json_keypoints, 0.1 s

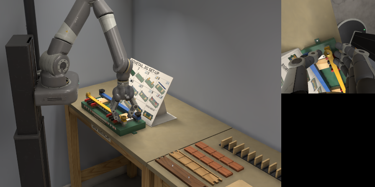R 399 -15 110, 0 0 -100, -99 -12 0, 39, tips 0 -32 176, 30 30 178, 0 30 178, -30 29 178. Base. Camera 299 -1865 1053, 9 91 -40, 99 -10 0
{"arm": {"points": [398.8, -15.1, 229.8, 428.1, -11.8, 109.8, 369.6, -19.0, 109.8], "thumb": [0.0, -32.0, 175.9], "index": [30.3, 29.6, 178.2], "middle": [0.0, 30.3, 178.3], "ring": [-30.3, 29.1, 178.2]}, "base": [0.0, 0.0, 0.000]}

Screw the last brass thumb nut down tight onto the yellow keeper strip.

{"arm": {"points": [397.9, -14.9, 233.0, 423.4, 0.2, 113.1, 372.7, -30.1, 113.0], "thumb": [0.0, -32.2, 175.8], "index": [30.3, 30.1, 178.4], "middle": [0.0, 30.4, 178.3], "ring": [-30.3, 29.2, 177.9]}, "base": [0.1, 0.0, 0.000]}
